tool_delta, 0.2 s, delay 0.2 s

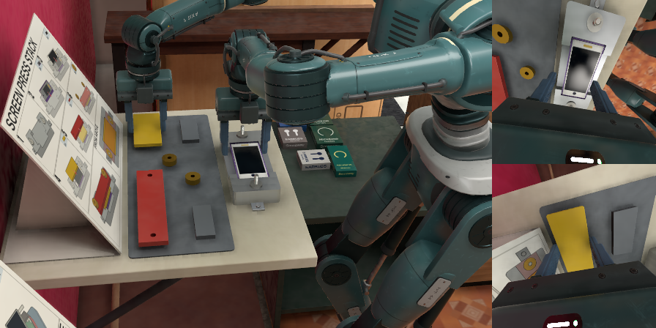R -186 733 1205, 0 100 0, 99 0 15, 57. L 21 695 1072, 0 100 -2, 99 1 14, 66. Base. Camera 759, 2 57 82, 100 -3 0

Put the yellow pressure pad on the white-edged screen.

R493508461500500500494 L453427492500500500500 B500500500
